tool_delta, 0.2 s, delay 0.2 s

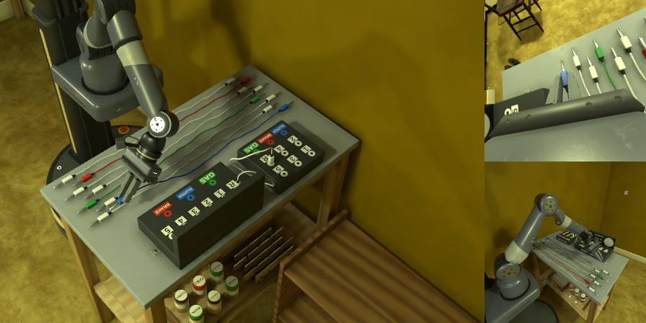R -289 1268 975, -47 71 -52, -66 10 75, 13. Base. Camera 2144, 2 75 66, 100 -2 0

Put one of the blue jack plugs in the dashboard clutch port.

R528487446495466540487 B500500500
